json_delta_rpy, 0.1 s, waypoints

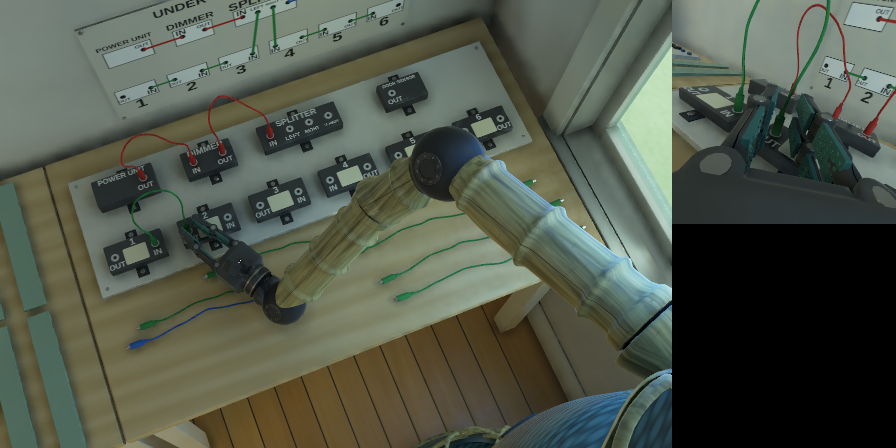R 835 233 71, 94 34 2, 34 -94 0, 24. Camera 224 287 1571, 30 -19 -94, -53 -85 0

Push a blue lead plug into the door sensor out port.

{"arm": {"position": {"x": -9.6, "y": -4.9, "z": 7.8}, "rotation": {"roll": 0.0, "pitch": -0.1, "yaw": 0.0}}}
